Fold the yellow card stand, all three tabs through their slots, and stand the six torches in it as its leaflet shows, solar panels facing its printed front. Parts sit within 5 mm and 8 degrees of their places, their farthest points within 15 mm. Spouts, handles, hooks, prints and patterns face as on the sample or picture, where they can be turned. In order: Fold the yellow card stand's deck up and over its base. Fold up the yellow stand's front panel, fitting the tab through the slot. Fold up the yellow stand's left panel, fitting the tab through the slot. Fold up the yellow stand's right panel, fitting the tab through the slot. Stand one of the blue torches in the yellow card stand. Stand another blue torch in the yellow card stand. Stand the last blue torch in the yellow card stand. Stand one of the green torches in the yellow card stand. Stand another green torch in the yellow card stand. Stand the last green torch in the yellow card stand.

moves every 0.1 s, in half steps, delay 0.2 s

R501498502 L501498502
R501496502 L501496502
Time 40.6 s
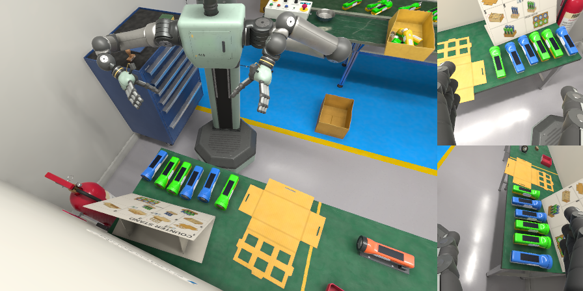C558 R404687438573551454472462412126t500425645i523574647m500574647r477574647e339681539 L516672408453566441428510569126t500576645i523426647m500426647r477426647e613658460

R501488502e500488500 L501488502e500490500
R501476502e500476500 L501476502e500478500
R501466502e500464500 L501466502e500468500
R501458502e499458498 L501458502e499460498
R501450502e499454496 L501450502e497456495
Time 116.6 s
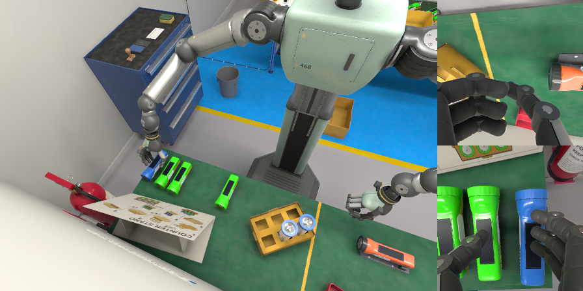C558 R400744381486591462408502539052t500464645i523534647m500534646r477534646e455650462 L615733308470594486582518446000t500501645i523489609m500489608r477490608e699622328

hold
hold
hold
hold
hold
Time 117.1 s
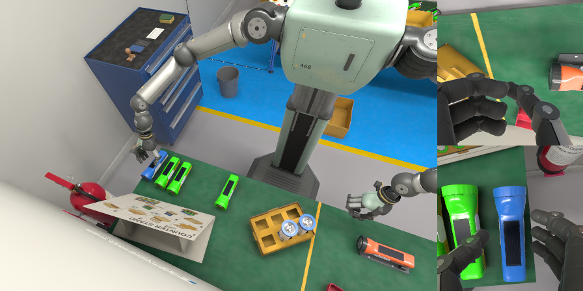C558 R395745384485593467409501542052t500464645i523534647m500534646r477534646e454650458 L615733308470594486582518446000t500501645i523489609m500489608r477490608e699622329

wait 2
R504496501
hold
R502498501
hold
R500504500504500499500
R500514500511500497500
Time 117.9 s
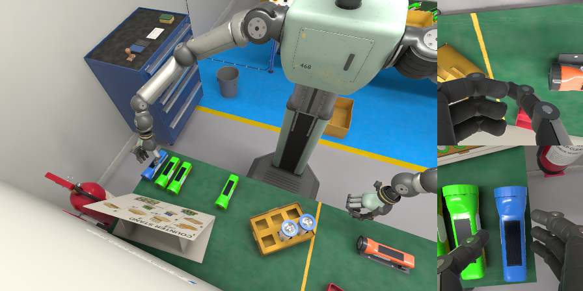C558 R395745384485593467409500542052t500464645i523534647m500534646r477534646e454650458 L615733308470594486582518446000t500501645i523489609m500489608r477490608e699622328

R499528498519502493500
R497538497524504488500
R499540496525502486500
R501532496519500491500
R499524498516500496500
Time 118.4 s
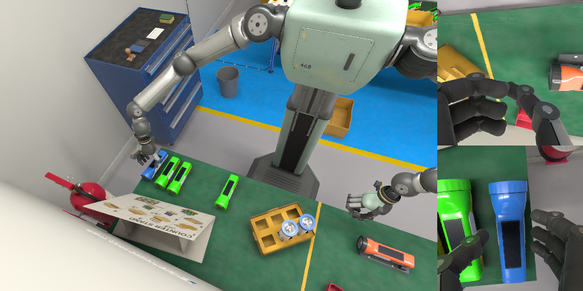C558 R394751384490597479410500543052t500464645i523534647m500534646r477534646e453653444 L615733308470594486582518446000t500501645i523489609m500489608r477490608e699622328

R499520502514502495500
R496512499509500498500t500503500i500496500m500497500r500497500e511478399
R499508498506500500500t500507500i500493500m500493500r500493500e507488450
R513514506507500496500t500510500i500495500m500490500r500490500e505498481
R515510506505500495500t500505500i500495500m500495500r500495500e504502493
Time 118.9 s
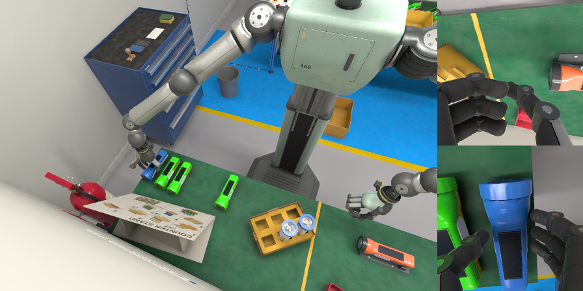C558 R392758382496600492410499543052t500465645i523533647m500534646r477533646e455650416 L615733308470594486582518446000t500501645i523489609m500489608r477490608e699622329

R509502506t500501500i500498500m500499500r500499500e501502498
Rt500509498i500494499m500496499r500495499
Rt500518495i500490498m500491498r500490498
Rt500523493i500487497m500488497r500487497
R486490505497502505500m500488497e499506512
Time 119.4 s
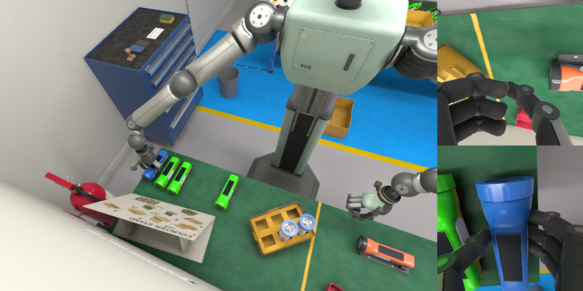C558 R394760383498600496410500543042t500469645i523530647m500529647r477529647e456650413 L615733308470594486582518446000t500501645i523489609m500489608r477490608e699622329

R468472504490502514500t500522493i500485497m500486497r500486497e494516552
R498472506487500509500e488522592
R533474509485498500500m500487497e492520616
R530466510483498502500e498516615
R507448506479500509500e503508602
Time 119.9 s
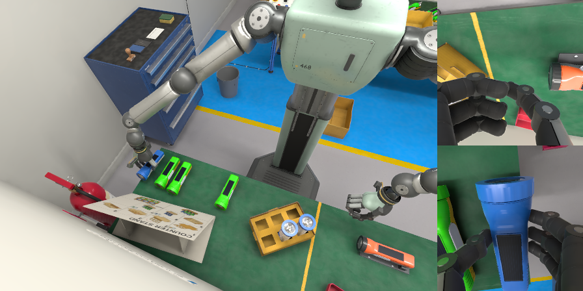C558 R390756383492599490410497544039t500471645i523529647m500528647r477528647e454653425 L615733308470594486582518446000t500501645i523489609m500489608r477490608e699622329

R509438496475500510500
R522426487470498513500
R550430470468492510500
R580446451469488506500
R595464441472486503500
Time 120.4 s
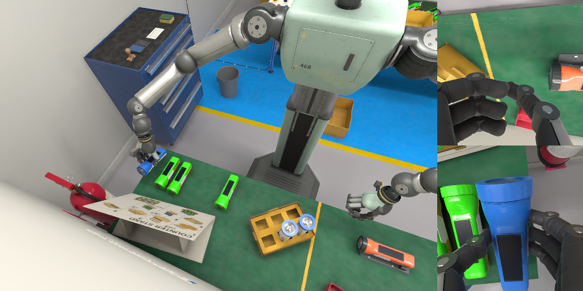C558 R396744382486594470410500543039t500471645i523529647m500528647r477528647e455654456 L615733308470594486582518446000t500501645i523489609m500489608r477490608e699622329

R600470436475486501500
R600472436475486501500
R598472437475486501500
R602472438475486501500
R599470440475486501500e528530512
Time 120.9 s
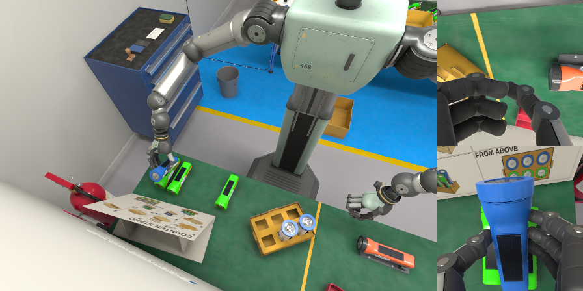C558 R420733366488583446405507531039t500471645i523529647m500528647r477528647e461655471 L615733308470594486582518446000t500501645i523489609m500489608r477490608e699622328

R600470438473486501500e529532506
R600472438475486501500e531536500
R602476436475486501500e535542495
R602480436475486501500e536548489
R600482438474486503500e540550482
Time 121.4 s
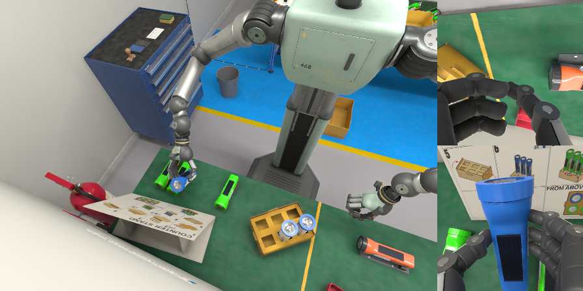C558 R447725349495568427402511517039t500471645i523529647m500528647r477528647e469664474 L615733308470594486582518446000t500501645i523489609m500489608r477490608e699622328

R600486438472486503500
R602492436473484501500
R602498436475484501500
R600500438475486501500
R604500437473486501500
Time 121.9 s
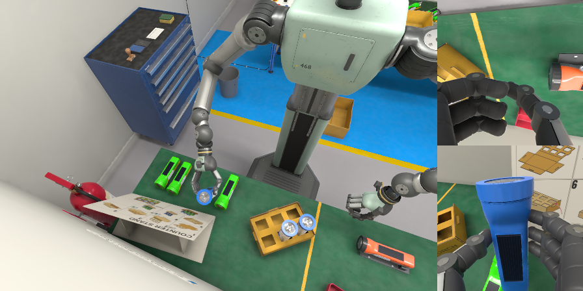C558 R475721331505548413401511501039t500471645i523529647m500528647r477528647e481677469 L615733308470594486582518446000t500501645i523489609m500489608r477490608e699622328

R600500436475486501500e547540450
R600500438475486501500e542534445
R600500436475486501500
R602500436475486501500
R600500438475486501500
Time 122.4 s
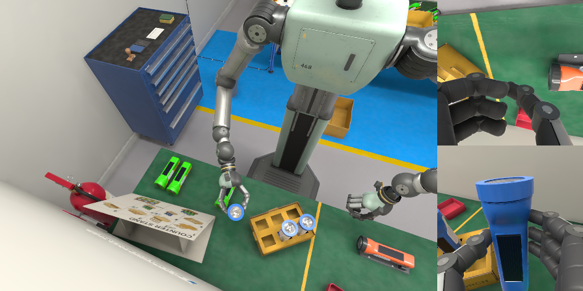C558 R503721312516526405401507486039t500471645i523529647m500528647r477528647e495689456 L615733308470594486582518446000t500501645i523489609m500489608r477490608e699622328

R592500444477486502500
R572498455481488501500
R548498469487492501500
R525498486494496500500
hold
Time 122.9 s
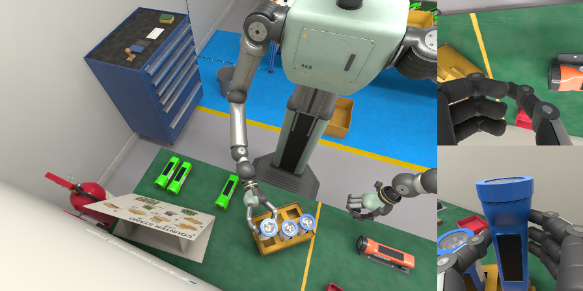C558 R527721297527507404404501473039t500471645i523529647m500528647r477528647e507695439 L615733308470594486582518446000t500501645i523489609m500489608r477490608e699622328

R501498504498500499500
hold
hold
hold
R498496501
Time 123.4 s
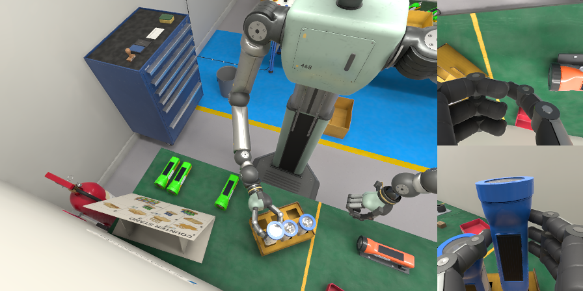C558 R532721294529502404404500471039t500471645i523529647m500528647r477528647e508696436 L615733308470594486582518446000t500501645i523489609m500489608r477490608e699622328

hold
R495496505
hold
hold
hold
R498504501501498498500
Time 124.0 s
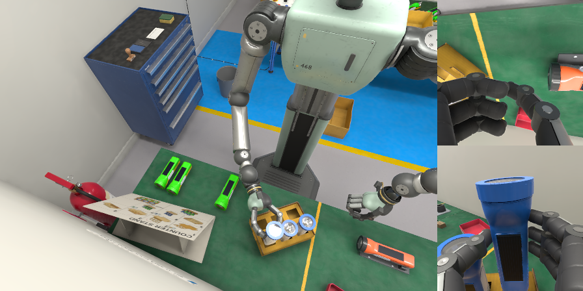C558 R531721294529503404404500471039t500471645i523529647m500528647r477528647e508696436 L615733308470594486582518446000t500501645i523489609m500489608r477490608e699622328

R498514501501496498500
R498530501501496498500
R499542504501496498500
R499546502
R498550501
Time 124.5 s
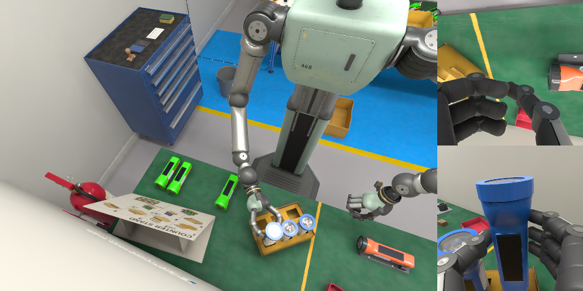C558 R531724293531503405405501469039t500471645i523529647m500528647r477528647e507695435 L615733308470594486582518446000t500501645i523489609m500489608r477490608e699622328

R499550504
R499542504
R499530502
R499518502
R499506504
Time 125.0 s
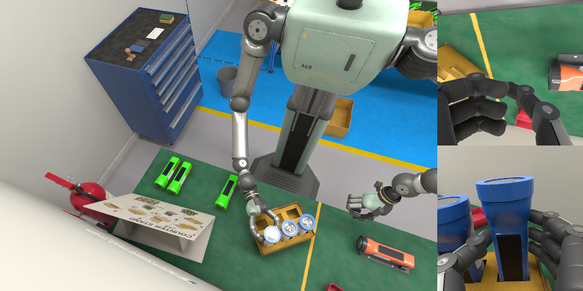C558 R531738293532503405405501468039t500471645i523529647m500528647r477528647e509695429 L615733308470594486582518446000t500501645i523489609m500489608r477490608e699622328

hold
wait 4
R499498502
hold
R501498502
hold
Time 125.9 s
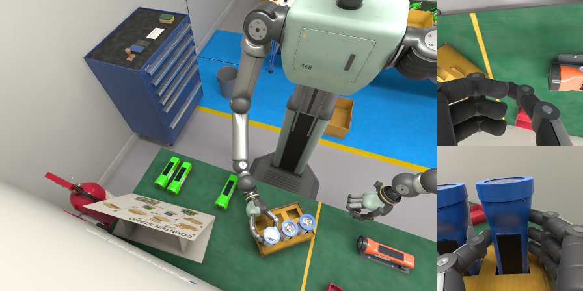C558 R531741293532503405405501468039t500471645i523529647m500528647r477528647e509695428 L615733308470594486582518446000t500501645i523489609m500489608r477490608e699622328

hold
Rt500517495i500489497m500491498r500489497
R499496502t500506499i500496499m500497499r500496499
Rt500499500i500501500m500501500r500501500
hold
R499496504i500501500m500501500r500501500
R498496506t500500499i500501500m500501500r500501500
R494498513t500498500i500503500m500503500r500503500
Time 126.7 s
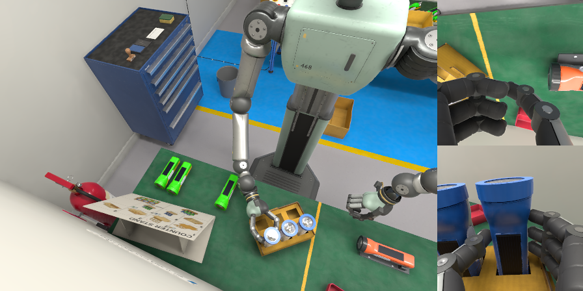C558 R531741293532503405405501468043t500469645i523530647m500529647r477529647e510695427 L615733308470594486582518446000t500501645i523489609m500489608r477490608e699622328

R492500523t500495500i500505500m500505500r500505500
R487498540t500495500m500504500e483498533
R482494553t500497500i500502500e478498550
R476486560506502500500r500501500
R471482563515508500500
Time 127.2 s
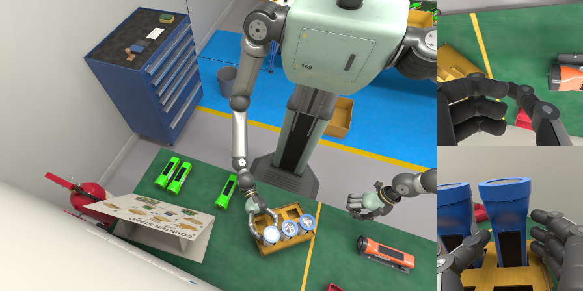C558 R530740298532503405405501468050t500465645i523535647m500533647r477534647e508695432 L615733308470594486582518446000t500501645i523489609m500489608r477490608e699622328

R460484564529518500500
R447488565546526498500
R441490565555532496500
R439494564557534497500
R438500562559534497500
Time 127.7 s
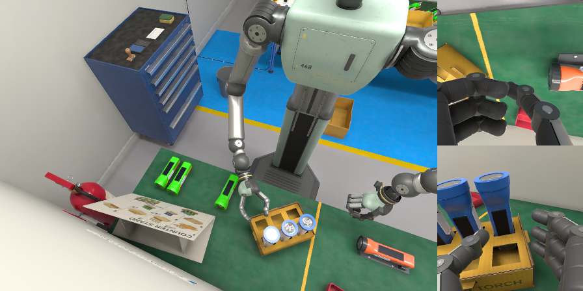C558 R520737314521524405402508481052t500464645i523535647m500534647r477534647e505693455 L615733308470594486582518446000t500501645i523489609m500489608r477490608e699622329

R436504561561534498500e483492508
R438512562560534500500
R438518560558534499500
R441522557556532499500
R443520551552530498500
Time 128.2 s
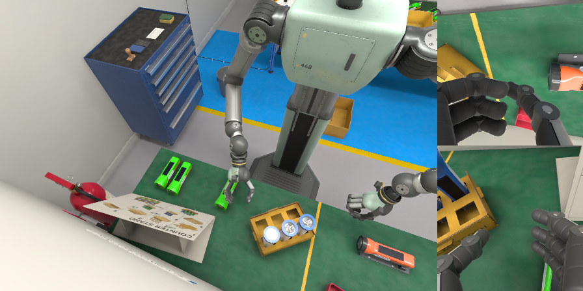C558 R502739332495571429402511518052t500464645i523535647m500534647r477534647e503691462 L615733308470594486582518446000t500501645i523489609m500489608r477490608e699622328

R459516539540522498500
R477510525527512499500
R491506512515506500500
R497502503
hold
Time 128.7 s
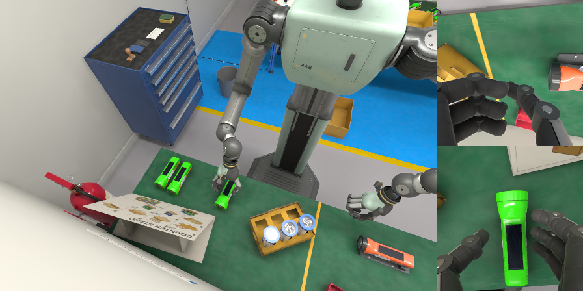C558 R490744344484592465410501543052t500464645i523535647m500534647r477534647e514696450 L615733308470594486582518446000t500501645i523489609m500489608r477490608e699622328

hold
hold
hold
R502500501
hold
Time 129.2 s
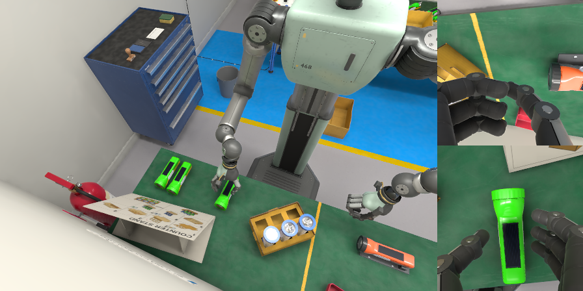C558 R489745344484593468410500544052t500464645i523535647m500534647r477534647e514697449 L615733308470594486582518446000t500501645i523489609m500489608r477490608e699622328

hold
hold
R499510502502500499500
R499524502505500495500
R498538499510500494500e499502473
R496546499512500493500e492500469
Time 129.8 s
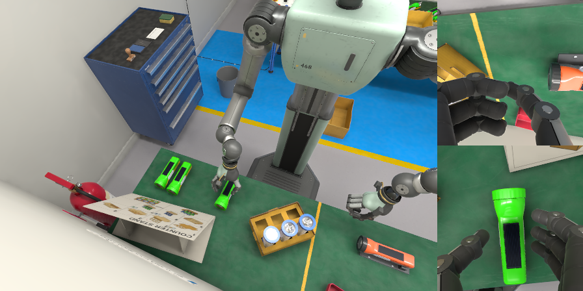C558 R490746344484594468410500544052t500464645i523535647m500534647r477534647e514697448 L615733308470594486582518446000t500501645i523489609m500489608r477490608e699622328

R498546501512500495500e491500473
R499540502509502496500t500502500i500498499m500498500r500498500e491500479
R499528504507500498500t500505500i500494499m500495500r500494500e493500486
R499514504502500499500t500508500i500491500m500491500r500491500e494498490
R499508504t500505500i500494500m500495500r500494500
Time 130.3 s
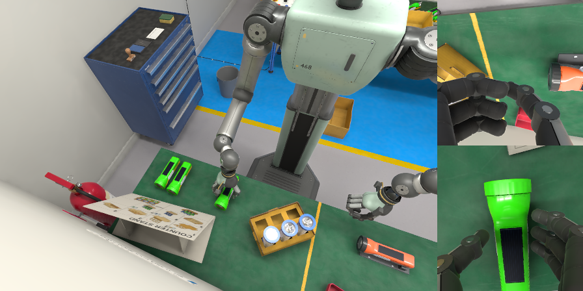C558 R489758344489597478410500544052t500464645i523535647m500534647r477534647e513697442 L615733308470594486582518446000t500501645i523489609m500489608r477490608e699622328

R499502502t500505500i500495500m500495500r500494500
Rt500505499i500498499m500498499r500497499
Rt500514496i500494498m500494498r500493498
Rt500522493i500490497m500490497r500490497
R499498502t500523493i500489498m500489498r500489497
R499484504498500501500t500523493i500488498m500488498r500488497
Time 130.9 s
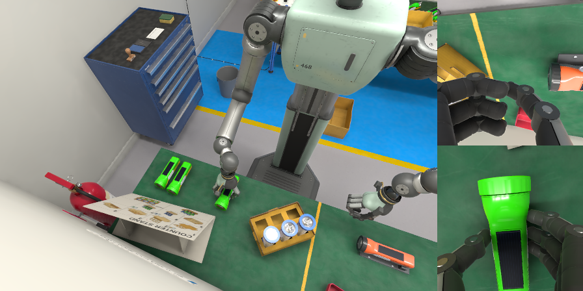C558 R489760344489597479410500544040t500470645i523528646m500528646r477527647e512697441 L615733308470594486582518446000t500501645i523489609m500489608r477490608e699622328

R499466504493500502500t500522493i500488497m500488497
R499438502488500505500r500487497
R504416501483498508500
R521412497475494508500
R539420492467490506500
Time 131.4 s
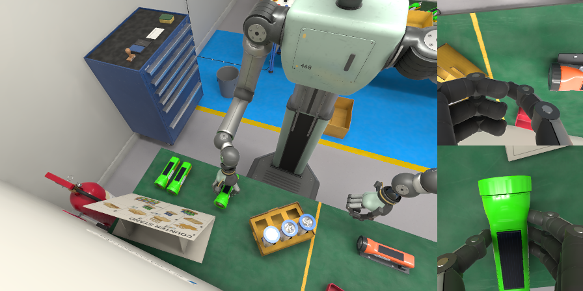C558 R489750344487595473410500544039t500470644i523528646m500527647r477528647e515697444 L615733308470594486582518446000t500501645i523489609m500489608r477490608e699622329

R562436484460484504500e434472582
R581448476453480504500e398456586
R589456476449478503500e413456570
R593458477448476502500e462470550
R596460474445474504500
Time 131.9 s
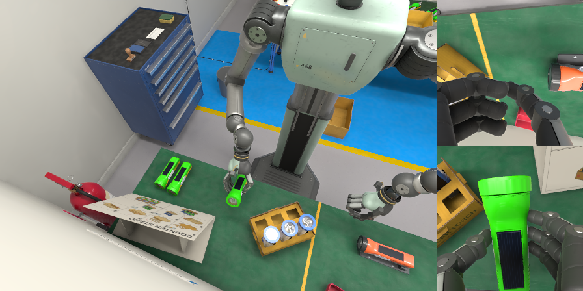C558 R505732339488579440405508530039t500470644i523528646m500527647r477527647e504692461 L615733308470594486582518446000t500501645i523489609m500489608r477490608e699622328

R597466470443474505500
R597478470443474503500
R597486470443474503500
R595494470445476504500
R595500470445476504500e527522460
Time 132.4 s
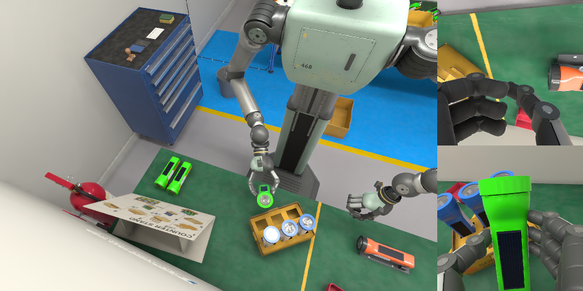C558 R532722330505539408401513501039t500471644i523528646m500527647r477527647e504688470 L615733308470594486582518446000t500501645i523489609m500489608r477490608e699622328

R591502471447476504500
R584502471449476503500
R568500477460480502500
R545500487475488501500
R522498496485494500500
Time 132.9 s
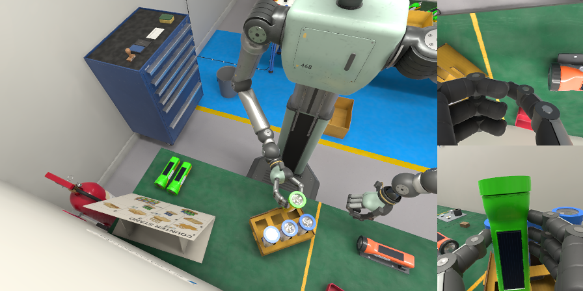C558 R555721322523496403403504477039t500471644i523528646m500527647r477527647e512694459 L615733308470594486582518446000t500501645i523489609m500489608r477490608e699622328

hold
hold
hold
R499498502
hold
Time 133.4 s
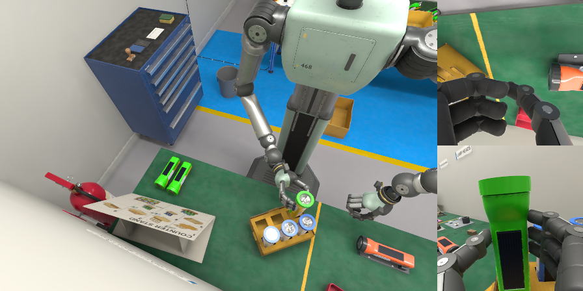C558 R561721320529484405404500471039t500470644i523528646m500527647r477527647e514696453 L615733308470594486582518446000t500501645i523489609m500489608r477490608e699622328

R499500502
R498506501
R497516503498502499500
R497532503499504498500
R499542504501504498500
R499550504
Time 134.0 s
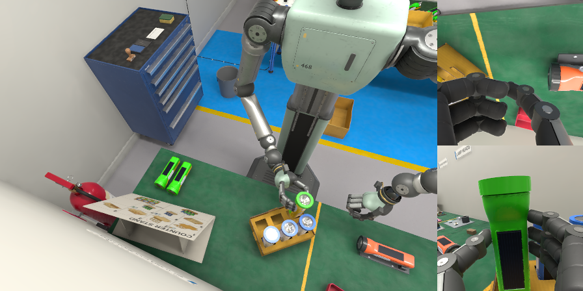C558 R561723320528484405404500472039t500471644i523528646m500527647r477527647e515696453 L615733308470594486582518446000t500501645i523489609m500489608r477490608e699622328

R498552501
R499552502
R499544504
R499528504
R499516502
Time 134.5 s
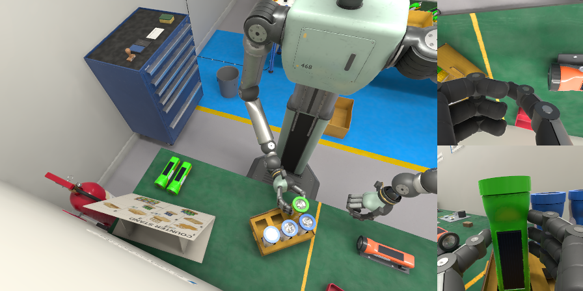C558 R561737320526484405404501473039t500471644i523528646m500527647r477527647e521697447 L615733308470594486582518446000t500501645i523489609m500489608r477490608e699622328

R499506502
hold
hold
Rt500520494i500489497m500489497r500489497
R499498502t500509498i500495499m500495499r500495499
Rt500499500i500500501m500501500r500500501
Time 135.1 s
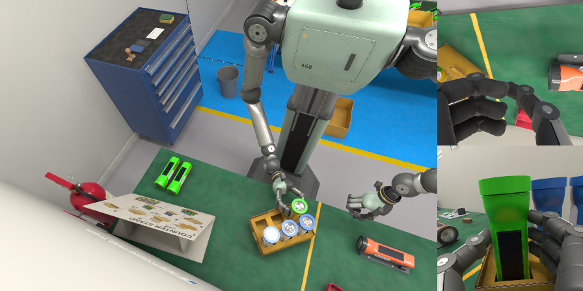C558 R561741320526484405404501473039t500470644i523528646m500528647r477528647e522698445 L615733308470594486582518446000t500501645i523489609m500489608r477490608e699622328

Ri500501500r500501500
hold
R499498504t500499500i500501500m500501500r500501500
R496502514i500502500m500502500r500502500
R493504525t500495500i500505500m500506500r500506500
R489504541m500505500
R482500551500502500500t500497500i500503500m500503500r500503499
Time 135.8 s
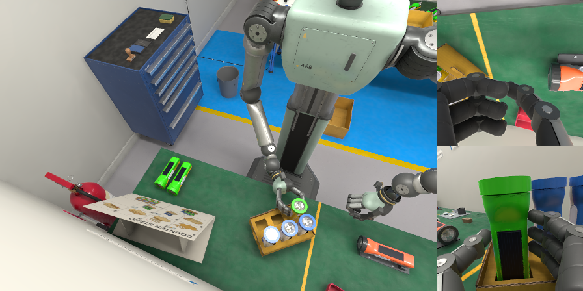C558 R561741320526484405404501473044t500468645i523530647m500530647r477530647e522698446 L615733308470594486582518446000t500501645i523489609m500489608r477490608e699622328

R470496556504506501500e478490552
R456490554510510501500
R428486545520520501500
R399486537532532504500
R385484533538538506500
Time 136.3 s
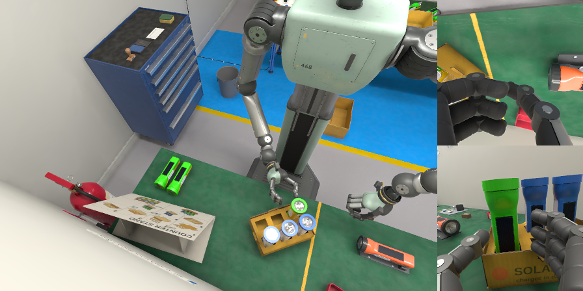C558 R554742334523488403403501477052t500464645i523534647m500534647r477534646e517695459 L615733308470594486582518446000t500501645i523489609m500489608r477490608e699622328

R383484533538538506500
R382486530540540507500e491476547
R380488530540540507500
R381488528540538505500
R381490528539534502500
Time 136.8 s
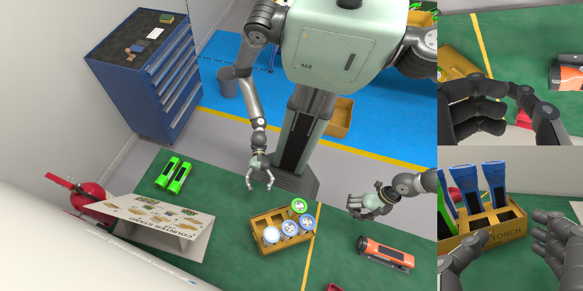C558 R523739342489523403401499511052t500464645i523534647m500534647r477534646e514687478 L615733308470594486582518446000t500501645i523489609m500489608r477490608e699622328

R378494529537528500500
R378500531536522495500
R376504529536514489500e421478493
R376508529533508484500
R378510529531504484500e393458488
